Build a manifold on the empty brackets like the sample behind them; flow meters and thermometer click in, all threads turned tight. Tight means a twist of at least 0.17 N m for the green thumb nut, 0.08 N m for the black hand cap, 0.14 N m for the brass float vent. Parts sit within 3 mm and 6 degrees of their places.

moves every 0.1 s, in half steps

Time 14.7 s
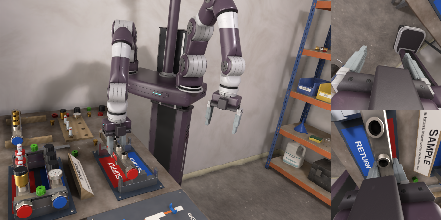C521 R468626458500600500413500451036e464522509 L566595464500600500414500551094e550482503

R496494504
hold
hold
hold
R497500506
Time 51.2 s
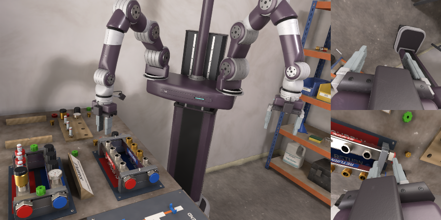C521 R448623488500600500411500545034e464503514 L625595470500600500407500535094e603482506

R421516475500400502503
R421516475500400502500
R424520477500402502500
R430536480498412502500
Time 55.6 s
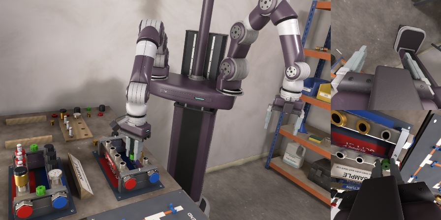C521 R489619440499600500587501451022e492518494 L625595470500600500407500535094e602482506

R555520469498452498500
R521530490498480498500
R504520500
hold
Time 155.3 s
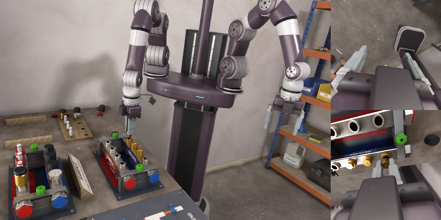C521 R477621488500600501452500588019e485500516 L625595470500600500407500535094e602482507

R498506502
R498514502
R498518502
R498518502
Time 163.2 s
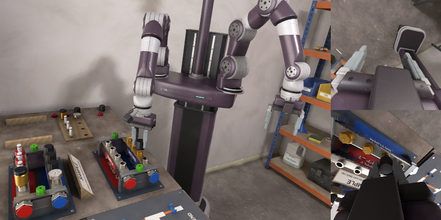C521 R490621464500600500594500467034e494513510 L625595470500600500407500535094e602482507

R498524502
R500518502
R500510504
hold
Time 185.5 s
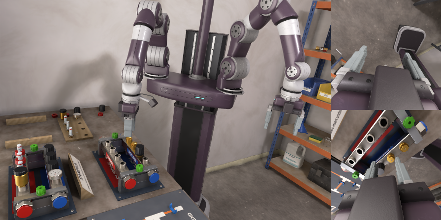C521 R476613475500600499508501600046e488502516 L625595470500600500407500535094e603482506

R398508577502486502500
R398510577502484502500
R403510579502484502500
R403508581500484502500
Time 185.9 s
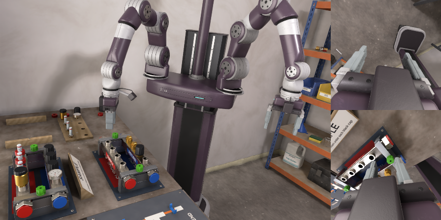C521 R455615492501600500496500600046e476501525 L625595470500600500407500535094e603482506

R407510582500484502500
R412510590502484502500
R416510594502484502500
R424510599502482502500
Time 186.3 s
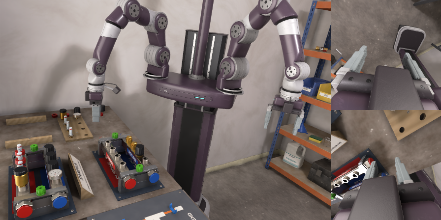C521 R436617511501600499484501599046e464501534 L625595470500600500407500535094e603482506

R433510606502482502500
R442512612500482502500
R452512615502484504500
R462510620502484504500
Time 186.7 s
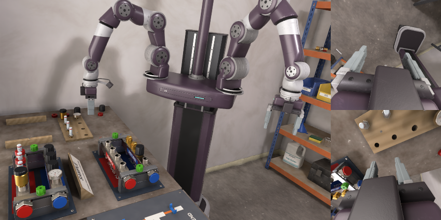C521 R424620535500600499471501596046e456502546 L625595470500600500407500535094e603482506

R470510621502482502500
R481510622502484502500
R487510626502484502500
R495510625504484500500
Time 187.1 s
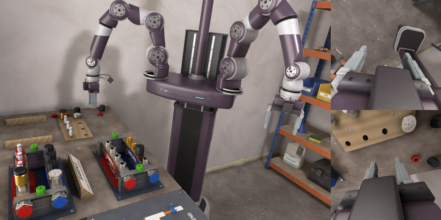C521 R421622561500600498459501591046e451502562 L625595471500600500407500535094e603482506

R501510626504484500503
R501510626502484502500
R501510626502484502500
R503510624504484500500
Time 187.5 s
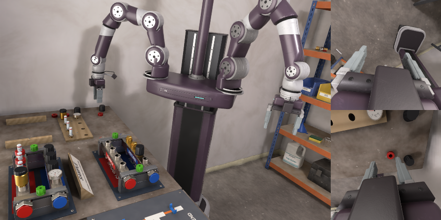C521 R421624588500600498448501586049e450504578 L625595471500600500407500535094e603482506

R505514622504486500500
R505534600504488500500
R503550576504490500500
R502550542
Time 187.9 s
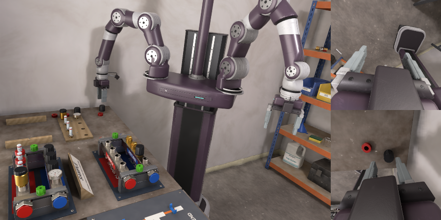C521 R422632607500600499442501581049e449512592 L625594471500600500407500535094e603482506

R501538516
R500520502
hold
R502500500
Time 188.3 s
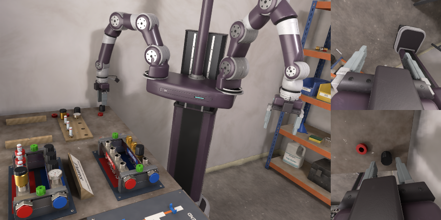C521 R422636608500600500441500581049e447516594 L625595471500600500407501535094e603482506

hold
hold
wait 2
R502498498
hold
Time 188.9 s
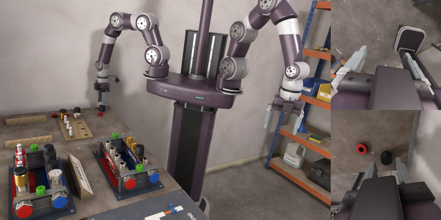C521 R422636608500600500441500581049e447516594 L625594471500600500407501535094e603482506

hold
hold
R500508500
R500518500
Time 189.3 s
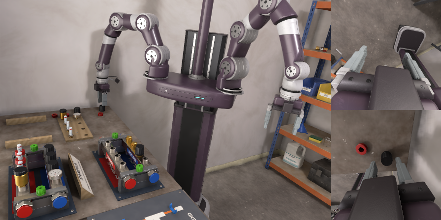C521 R422638608500600500441500581049e447517594 L625595471500600500407500535094e603482506

R498530502
R498538502
R500532502
R502520500
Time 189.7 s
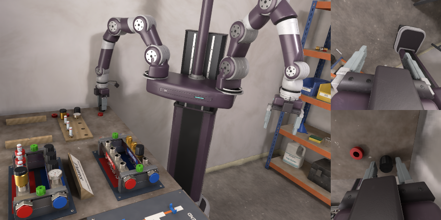C521 R422645609500600500441500581049e444523596 L624594471500600500407501535094e603482506

R502508500
R502502498
hold
R500498500500500500482
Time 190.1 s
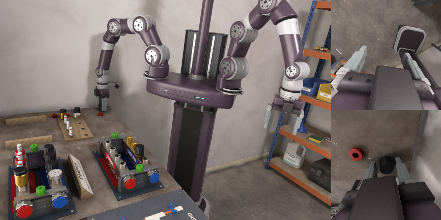C521 R422646609500600500441500581049e444524596 L625595471500600500407501535094e603482506

R500498500
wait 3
R502498500500500500496
hold
hold
R500484498
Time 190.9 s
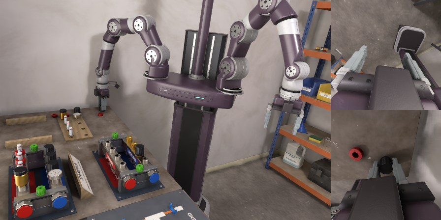C521 R422645609500600500441500581034e444524596 L625594471500600500407501535094e603482506

R500462498500498500500
R501430492500494500500
R502406478498486500500
R505404447498466500500
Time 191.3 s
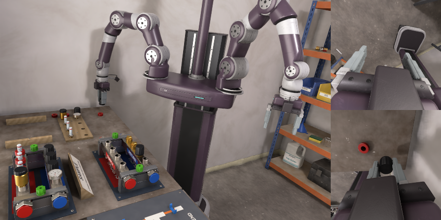C521 R422632606499600500437499578034e449512592 L624594471501600500406501535094e603482506

R509418415500444500500
R510448389500426498500e530454425 Le500498500
R511476375498418498500
R511490373498416498500
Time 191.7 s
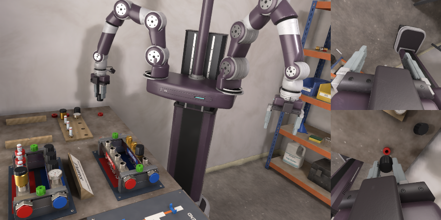C521 R424620584500600501407499537034e455501576 L625595471501600500407501535094e603482506

R511494371498414500500
R513496368498412500500
R517496368498412500500
R521496370498412498500
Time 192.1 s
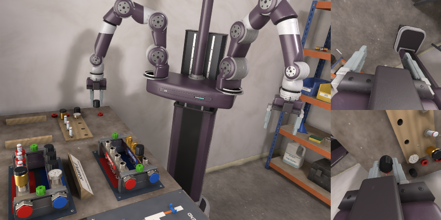C521 R426619556499600501404500473034e456499560 L625595471501600500407501535094e603482506

R529496373496410498500
R539496376496408498500
R547496377498408498500
R558494382498408498500
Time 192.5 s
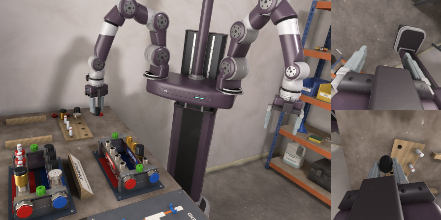C521 R433618529499600501442501418034e461499545 L625595470501600500407501535094e603482506

R568494388498408498500
R579496395498408498500
R586496402498410498500
R592496408496414498500
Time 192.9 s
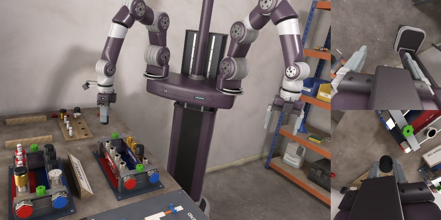C521 R449617506499600501507502400034e471499532 L625595470501600500407501535094e603482506

R597496413498416498500
R599496417498416498500
R601496419498416496500
R596496423500420496500
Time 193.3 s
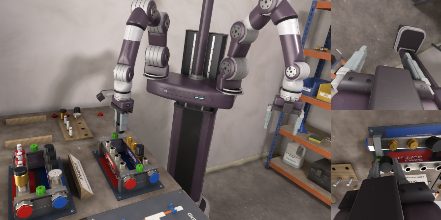C521 R470616487499600500565501424034e483500522 L625595470501600500407501535094e603482506

R586498430500428498500
R556506453498452498500
R530514477498476498500
R511512493498490498500
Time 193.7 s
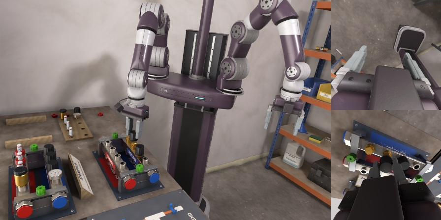C521 R483618476499600500588501453034e490504516 L625595470500600500407500535094e603482506

R502504500
hold
hold
hold
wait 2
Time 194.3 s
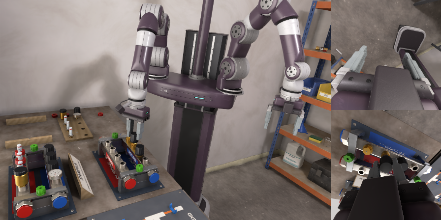C521 R483618476499600500589500454034e490504515 L625595470500600500407500535094e603482506

R498498504
hold
hold
hold
R500504504500494500500
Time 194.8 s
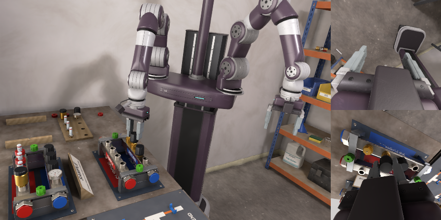C521 R483618476499600500589500454034e490504515 L625595470500600500407500535094e603482506

R501510506500488500500
R500518504
R498524504
R498522504
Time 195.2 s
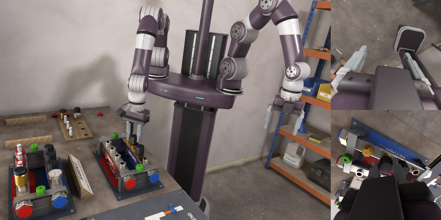C521 R483622477499600500591501459034e490507514 L625595470500600500407500535094e603482506

R500516502
R500510502
hold
hold
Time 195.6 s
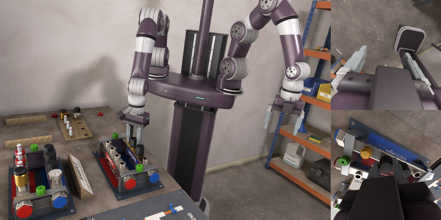C521 R484624476499600500591501459034e490508512 L625595470500600500407500535094e603482506

R498502504500548500500
R498502504500596498500
R498502504500614498500
R498502504500616500500
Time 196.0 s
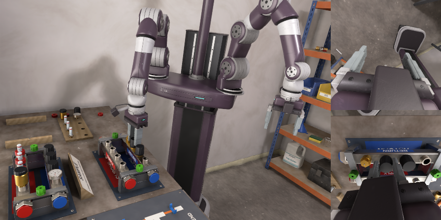C521 R484624476500600500554500416034e490508512 L625595470500600500407500535094e603482506

R498502504500616500500e501504506 Le500498500
R498502504498618500500
R498502504498618500500
R498502504500618498500
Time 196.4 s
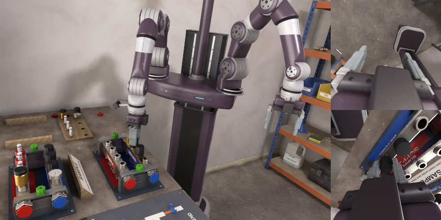C521 R484625476499600500470500405034e490509513 L625595470500600500407500535094e603481505

R498500504500616498500
R498500504500618500500
R498500504500620500500
R498500504500616498500
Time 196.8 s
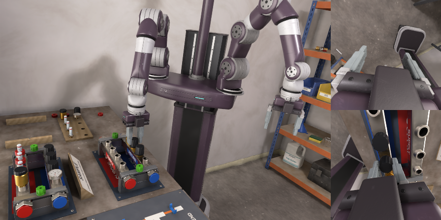C521 R484625476499600500407499464034e490509513 L625595470500600500407500535094e603482505

R498500504500616498500
R498500504500616500500
R498500504500616500500
R498500504498616498500
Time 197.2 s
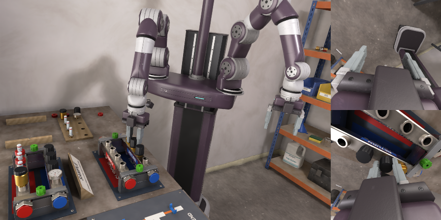C521 R483625476499600500413499548034e490509513 L625595470500600500407500535094e603481505

R498500504498616498500
R498500504500618500500
R498500504500618500500
R498500504498616498500
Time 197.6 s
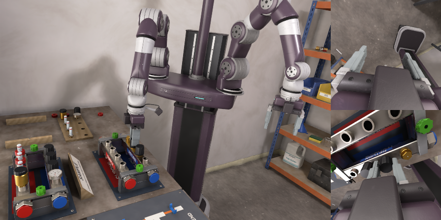C521 R483625476499600500483500598034e490509513 L625595470500600500407500535094e603481506

R498500504498616498500
R498500504500616500500
R498500504500616500500
R498500504500616500500e501506506 Le500498500
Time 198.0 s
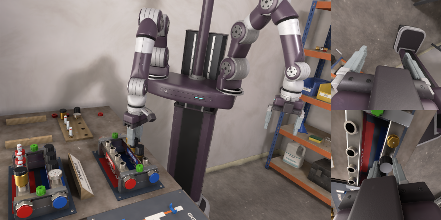C521 R483625476500600500564500576034e490509512 L625595470500600500407500535094e603481506

R498500504500618500500
R498500504498608500500
R498500504500566500500
R498500504500524500500
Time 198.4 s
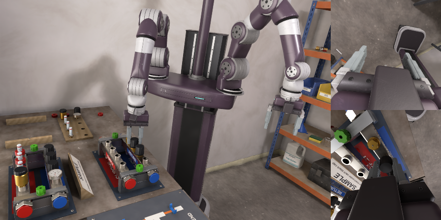C521 R483625476500600500599500514034e490509513 L625595470500600500407500535094e603481505

hold
hold
R498500504500498500510
hold
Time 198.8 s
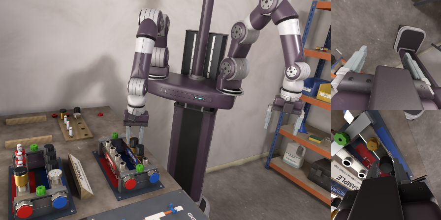C521 R483625477500600500599500511044e490509513 L625595470500600500407500535094e603481505

R498498502500490500500
R500498500500450500500
R500498500500408500500
R500498502500390500500
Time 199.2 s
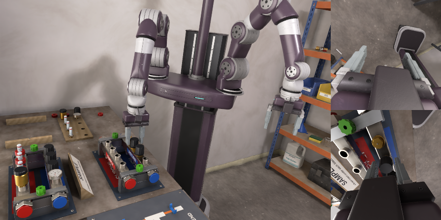C521 R483625477500600500589500546044e490509513 L625595470500600500407500535094e603481505

R498500502500386500500
R498500502500386500500
R498498502500386500500
R500498502500384500500
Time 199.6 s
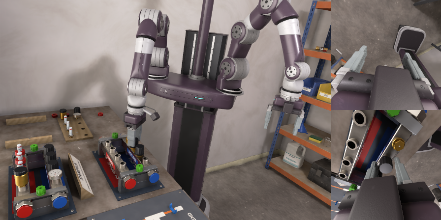C521 R483625477500600500522500597044e490509513 L625595470500600500407500535094e603481505

R500500502500386500500
R500500504500388500500
R498498504500386500500
R498498502500384500500
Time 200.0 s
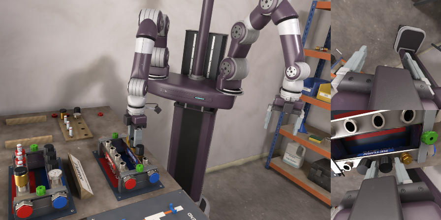C521 R483625477500600500440500580044e490509513 L625595470500600500407500535094e603481505

R498498502500386500500
R500500502500386500500
R500500502500384500500
R498498502500386500500
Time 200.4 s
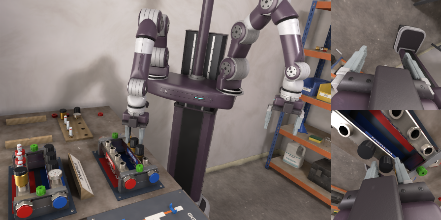C521 R483625477500600500400500505044e490509512 L625595470500600500407500535094e603481505

R498498502500386500500
R500498502500386502500
R500498502498388502500
R498498502498386500500
